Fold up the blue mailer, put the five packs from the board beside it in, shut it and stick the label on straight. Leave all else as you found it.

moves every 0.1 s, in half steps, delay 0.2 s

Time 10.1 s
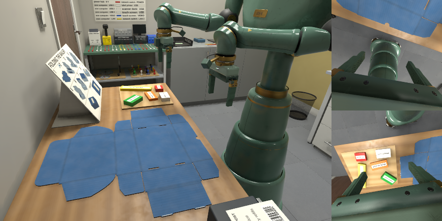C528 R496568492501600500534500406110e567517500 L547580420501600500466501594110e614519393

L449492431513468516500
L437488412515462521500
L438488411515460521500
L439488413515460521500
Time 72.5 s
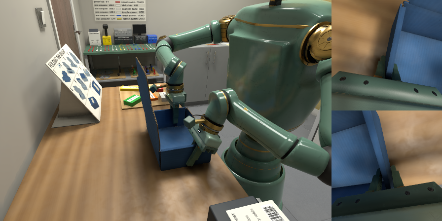C528 R506611431499600495474504597024e495547505 L515614371460591489473500596009e594582336

R466494502486504543492e493462501
R476496502494502533500e492460484
R481500502500502523500e492466478
R488512504502502512500e498482481
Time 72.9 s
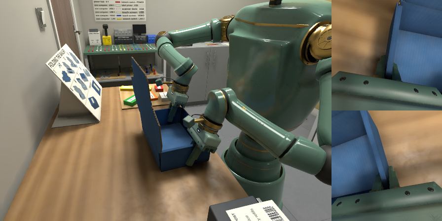C528 R500610431469594488474504597012e494541505 L514614371460591487471501596010e593582336

R491524505502502506496e500496487
R494530505503504503504e500502487
R495532507e500504484
R495536507e500506487
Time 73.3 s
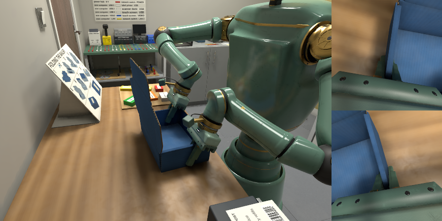C528 R498611431460591487472502596011e494537501 L515614371461591486471502596010e592582337

R495530507e501504486
R496524508e500498484
R496522508e500498487
hold
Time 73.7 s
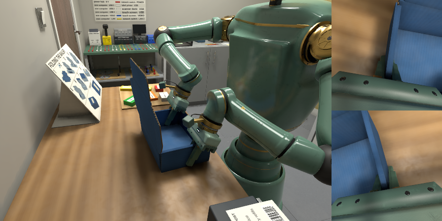C528 R498613431459590486472502596011e493536499 L515614371461591487471502596010e592582337

hold
hold
R498510504504494499490 L500500500504496505500
R504500502504486499500 L501496502504490505500
